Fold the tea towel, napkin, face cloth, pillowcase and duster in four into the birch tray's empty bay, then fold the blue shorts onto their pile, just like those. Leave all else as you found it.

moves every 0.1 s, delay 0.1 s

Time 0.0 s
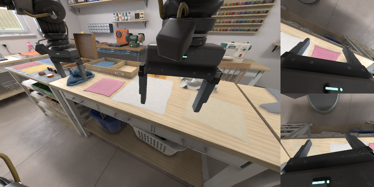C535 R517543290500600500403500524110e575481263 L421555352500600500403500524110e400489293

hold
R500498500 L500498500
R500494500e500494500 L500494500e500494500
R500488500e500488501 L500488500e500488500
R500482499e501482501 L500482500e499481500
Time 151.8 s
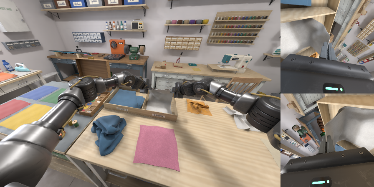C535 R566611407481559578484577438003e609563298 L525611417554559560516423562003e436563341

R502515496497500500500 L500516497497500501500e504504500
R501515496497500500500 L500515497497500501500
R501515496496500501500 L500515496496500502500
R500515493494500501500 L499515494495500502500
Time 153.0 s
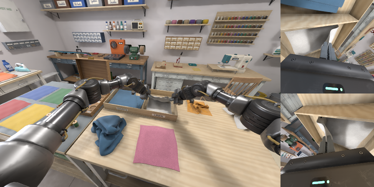C535 R565626398477575562479558422003e606566299 L524626408550575543520442579003e441566340

R497512488492500502500 L496513489492500502500
R498512488492499501500 L497513488492501502500
R498511488493499501500 L497511488493501503500
R498510487493499502500 L496511488493500503500
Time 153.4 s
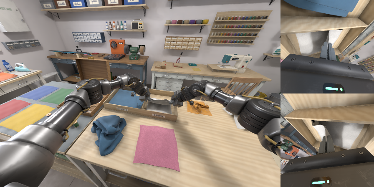C535 R564631394475581554478549416003e605567300 L522631404548581535521451585003e442566340

R497510487493500502500 L496510488493500502500
R497510488492500502500 L496511488493500502500
R497511488492500502500 L496511488493500502500
R498510488492499502500 L496511488492501503500
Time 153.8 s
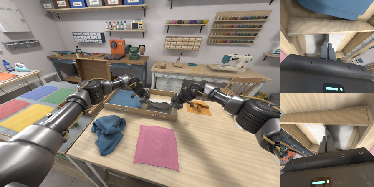C535 R562634389473585546477540411003e603567301 L521634399546585527522460589003e443567340

R498511487493499502500 L496511488492501503500
R498510487493499501500e496498502 L497511488493501502500
R498510487493500501500 L497511488493500502500
R498506492495500501500 L497508492
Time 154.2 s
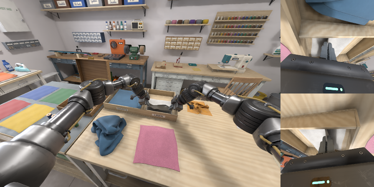C535 R561638384471588537476530408003e602567301 L520638395544588518524470592003e446567340

hold
hold
hold
hold
hold
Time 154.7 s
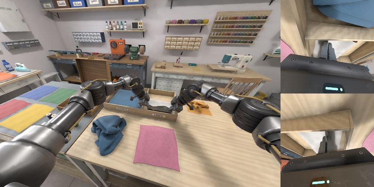C535 R560639382470590533475526407003e601567302 L519639392543589514524474594003e446567340

hold
R500501498501499500500 L499502499
R500501497502499500500 L499502497502500500500
R500502495503499499500 L498502495503500500500
R500501495503500499510 L498502495503501500510
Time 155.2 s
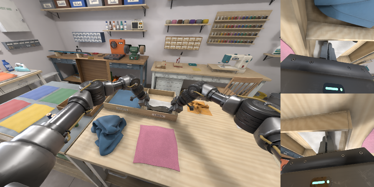C535 R560639381470589534476527407003e602567301 L519639392543589515523473593003e445568340

R499501496502500500505 L498501496502501500505
R500500497501499500508 L498501497501500500508
R498500497500499500500 L500500496
R499499496500500500505 L500500496500500500510
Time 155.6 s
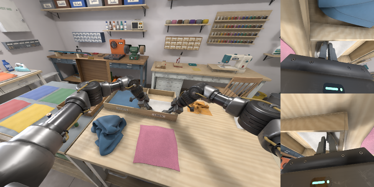C535 R560639379471589536476529407011e605568299 L518639390543589517523471593011e441569340

R498499496 L500499496
R499498496500500500506 L499498496500501500506
R499498496 L499498496
R499498496 L499497496
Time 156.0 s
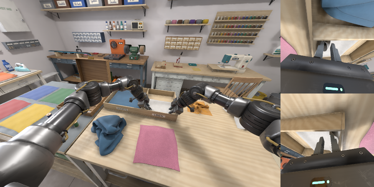C535 R560639378471589536476529408022e607568299 L518639389543589517524471592022e440569340

R498495496501499500500 L499495496e496495500
R499492496 L499491496501500500500e494493500
R499489495502500500500 L500489496502500499500e493493501
R499490495502501500503 L499490495502500499503
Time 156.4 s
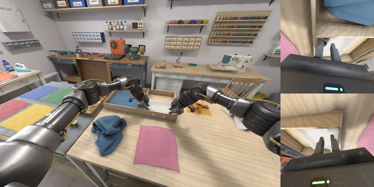C535 R559637377471588536477530408022e608567298 L518637387543588518524470592022e438567340

R499489496502500499500 L499489496502500499500
R499490496502500499500 L498491495502500500500
R499489496 L499490496502500500500
R499488494501500500508 L498489495502500500508
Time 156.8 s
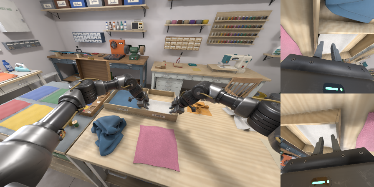C535 R559633375472587539476533409025e612565296 L517633385544587521524467591025e434566340

R502485489501500498500 L494484492502499502500
R504481484500501496509 L489480488501498504509
R505477481499502495500 L487477485501498505500
R506476480498502494508 L486476484501498505508
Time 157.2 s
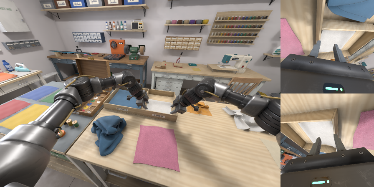C535 R560627370475588540477535409042e614562295 L514627382541588523523466591042e432562340

R506477480498502494500 L485477485501498506500
R505478482499502495500 L487478486501498505500
R504486488499501497500 L492486491500499504500
R502495495
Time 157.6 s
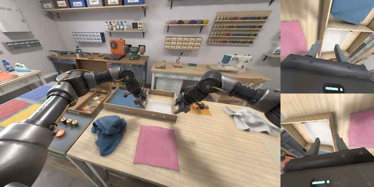C535 R562618362483590539477535409050e617554293 L509617376534591526523465591050e428554340

L499500500
R500501501 L500501501500500500500
hold
hold
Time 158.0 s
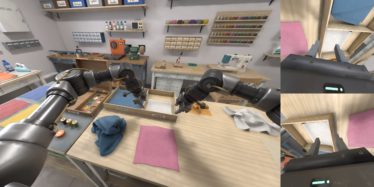C535 R562618362483591538477534409050e616554293 L509618376533591526523466591050e428554339

hold
hold
R500500500 L501500500
hold
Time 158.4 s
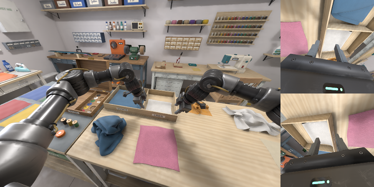C535 R562618362483591538477534409050e616554293 L509617376533591526523466591050e429554340

R500499499
R500499499 L500499499
hold
hold
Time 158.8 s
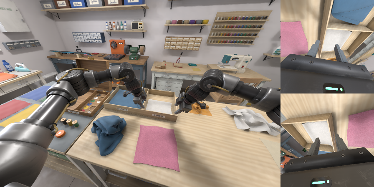C535 R562617362483591539477534409050e617554293 L509617376533591526523466591050e429554340

B500500498
B500500494
B500500488
B500500482
